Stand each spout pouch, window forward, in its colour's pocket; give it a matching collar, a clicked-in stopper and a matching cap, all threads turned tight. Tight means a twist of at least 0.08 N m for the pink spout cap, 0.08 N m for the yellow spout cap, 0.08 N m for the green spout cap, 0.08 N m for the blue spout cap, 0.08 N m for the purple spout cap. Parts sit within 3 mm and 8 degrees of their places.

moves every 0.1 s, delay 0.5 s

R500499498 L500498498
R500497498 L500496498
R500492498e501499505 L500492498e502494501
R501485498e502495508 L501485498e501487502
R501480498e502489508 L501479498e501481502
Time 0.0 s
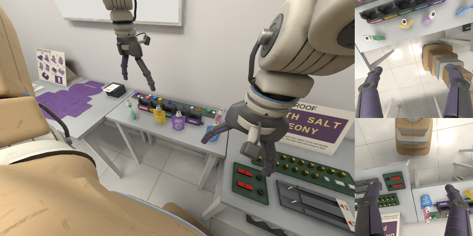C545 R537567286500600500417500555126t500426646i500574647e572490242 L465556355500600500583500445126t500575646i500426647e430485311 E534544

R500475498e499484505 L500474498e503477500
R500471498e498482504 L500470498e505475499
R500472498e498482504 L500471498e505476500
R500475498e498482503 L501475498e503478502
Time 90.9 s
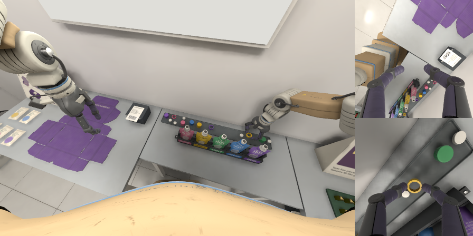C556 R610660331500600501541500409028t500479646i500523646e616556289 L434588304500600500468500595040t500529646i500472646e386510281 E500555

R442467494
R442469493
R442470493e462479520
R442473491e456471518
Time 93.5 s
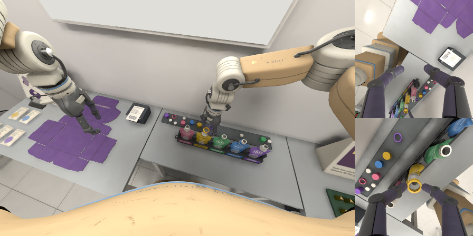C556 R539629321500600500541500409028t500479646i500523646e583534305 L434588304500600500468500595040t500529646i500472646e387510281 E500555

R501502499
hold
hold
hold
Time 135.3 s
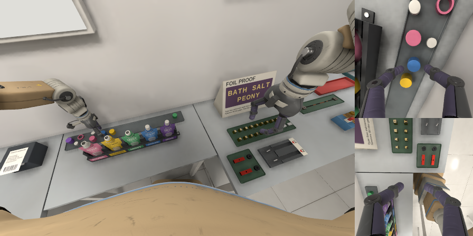C556 R573588304501600500527500404041t500471646i500528647e619510282 L393653330500600499439501580040t500529646i500472646e387546288 E500555

hold
Lt500496500i500504500
hold
Li500504500
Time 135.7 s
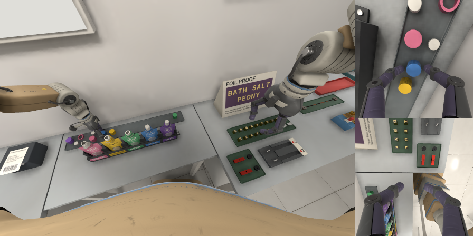C556 R573588304501600500527500404041t500471646i500528647e619510282 L393656330500600499439500580040t500529646i500472646e389549289 E500555

Lt500496500i500504500
Li500504500
Lt500496500i500504500
Lt500496500i500504500
Lt500499500i500503499
Lt500496499i500508498
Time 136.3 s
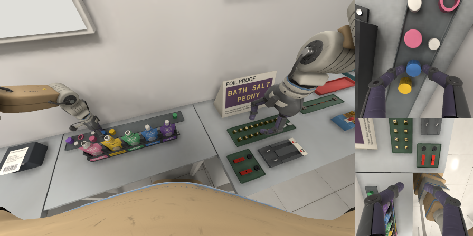C556 R573588304501600500527500404041t500471646i500528647e619510282 L393656330500600499440500580032t500525645i500476646e389549289 E500555

Li500508497
L501494499500498500500t500494498i500509497
L503485499500495500500i500508498
L510476498501487500500
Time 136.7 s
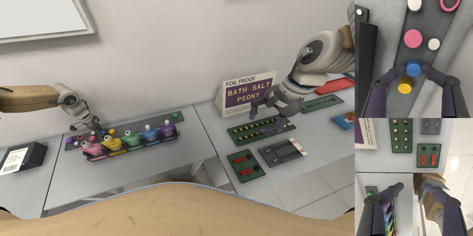C556 R573588304501600500527500404041t500471646i500528647e619510282 L393656330500600499440500580027t500522646i500478647e389549289 E500555

L520470496500475500500
L532467495500464500500
L540466494500458500500
L546465494500454500500
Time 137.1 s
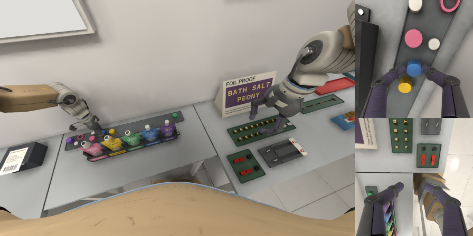C556 R573588304501600500527500404041t500471646i500528647e619510282 L394654330500600499437500578025t500522646i500480646e388547288 E500555

L547467493499454499500e512489511
L548469493499453499500e517485514
L549470493499453499500e522479516
L550470493499453500500e527475518
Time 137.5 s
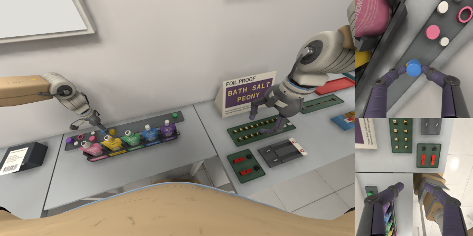C556 R573588304501600500527500404041t500471646i500528647e619510282 L405641329500600500410499543025t500521646i500479646e386542287 E500555

L549471493499454500500e530474517
L550472492499452500500e534474516
L550473492500452499500e534475513
L547475492500455499500e533482511
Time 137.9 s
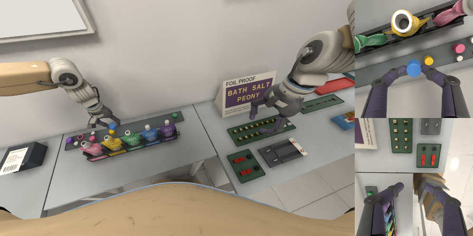C556 R573588304501600500527500404041t500471646i500528647e619510282 L422630327500600500401500487025t500521646i500479646e389538290 E500555

L544479493500459499500e534484509
L538484494499464499500e532490508
L528491496499473500500e524496506
L518496496500483499500
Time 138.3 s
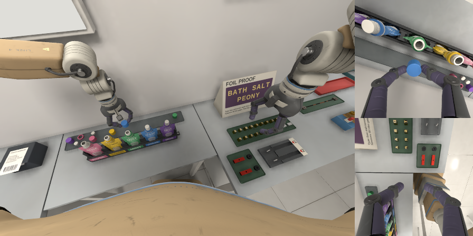C556 R573588304501600500527500404041t500471646i500528647e619510282 L445618324500600500436500423025t500521646i500479646e404525298 E500555

L507499498500492499500
L501499498500498499500
hold
hold
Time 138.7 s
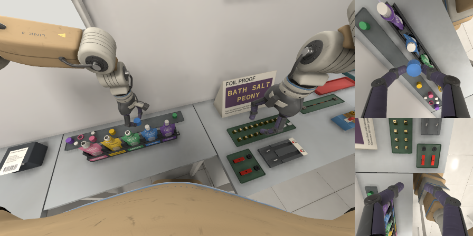C556 R572588304501600500527500404041t500471646i500528647e619510282 L459612322500600500476500403025t500521646i500479646e413521300 E500555

hold
hold
L497499499
hold
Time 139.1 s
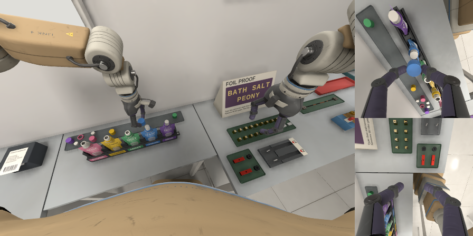C556 R572588304501600500527500404041t500471646i500528647e619510282 L462611322501600500487500401025t500521646i500479646e417521301 E500555

hold
L499499499
hold
L501500499
L506501498
L511504497
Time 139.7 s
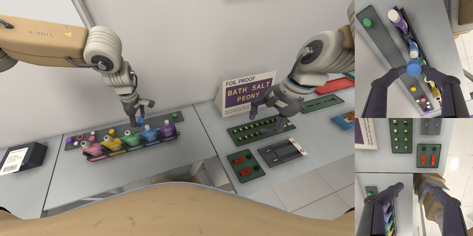C556 R572588304501600500527500404041t500471646i500528647e619510282 L462611322501600500487500401025t500521646i500479646e416521301 E500555

L512506496
L509507497
L504508498
L500509498
L499510498
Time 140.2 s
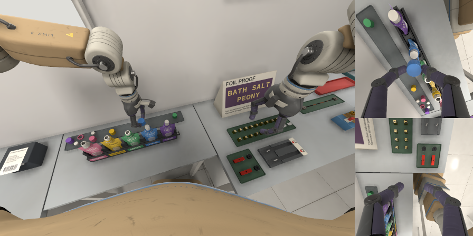C556 R573588304501600500527500404041t500471646i500528647e619510282 L463612322501600500486500401025t500521646i500479646e418522302 E500555

L499510499
L500508499
L500506499
hold
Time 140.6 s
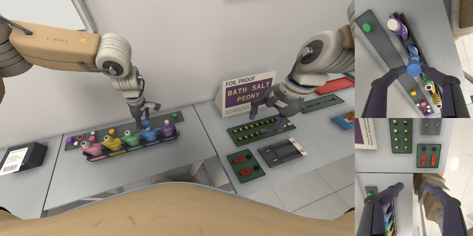C556 R572588304500600500527500404041t500471646i500528647e619510282 L467616321501600500487500401025t500521646i500479646e421525303 E500555

hold
hold
L499500499500513500500t500494498i500510497
L499500499500528500500t500490497i500515495
